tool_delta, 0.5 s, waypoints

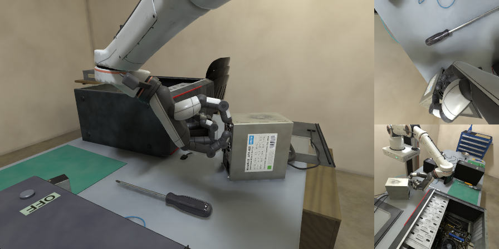R 102 172 483, 100 0 2, 0 100 1, 6, tips 24 47 155, 25 87 157, 9 61 105, -14 57 94, -30 56 84. Camera 314, 0 33 95, 100 1 0

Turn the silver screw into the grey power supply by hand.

R500500502500500505494t500507500i501490500m500500500r500500499l500500500
